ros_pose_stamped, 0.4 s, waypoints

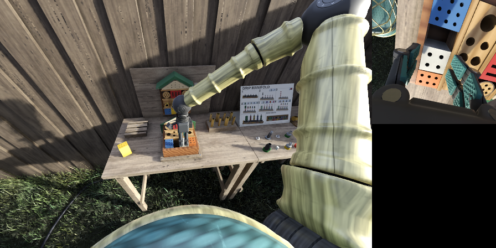R 598 -136 124, 0 -1 -100, 99 -17 0, 60. Base. Camera 131 -24 669, 72 -20 -67, -27 -96 0
pose: {position: {x: 0.5979, y: -0.1359, z: 0.1236}, orientation: {x: 0.765, y: 0.643, z: -0.001, w: 0.003}}
gripper: {position: 0.0601}
base: {forward: 0.0000, left: 0.0000, turn_left: 0.000}

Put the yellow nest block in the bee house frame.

pose: {position: {x: 0.6325, y: 0.0176, z: 0.1319}, orientation: {x: 0.892, y: 0.451, z: -0.001, w: 0.002}}
gripper: {position: 0.0631}
base: {forward: 0.0001, left: 0.0000, turn_left: 0.000}
